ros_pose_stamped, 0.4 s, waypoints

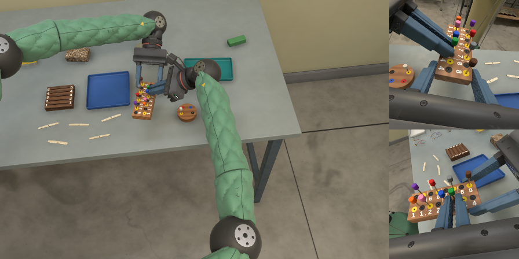R 829 352 147, -51 70 -51, 81 59 1, 7. L 845 391 128, -69 -51 -50, -59 80 0, 60. Camera 407 -262 1074, 37 37 -85, 68 -73 -2
right_pose: {position: {x: 0.8294, y: 0.3521, z: 0.1471}, orientation: {x: -0.391, y: -0.775, z: -0.228, w: 0.441}}
right_gripper: {position: 0.0066}
left_pose: {position: {x: 0.8454, y: 0.3914, z: 0.1276}, orientation: {x: 0.271, y: -0.824, z: 0.157, w: 0.472}}
left_gripper: {position: 0.0597}

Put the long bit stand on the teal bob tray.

right_pose: {position: {x: 0.8380, y: 0.3412, z: 0.1731}, orientation: {x: -0.409, y: -0.763, z: -0.245, w: 0.435}}
right_gripper: {position: 0.0116}
left_pose: {position: {x: 0.8437, y: 0.3931, z: 0.1282}, orientation: {x: 0.287, y: -0.816, z: 0.170, w: 0.472}}
left_gripper: {position: 0.0497}
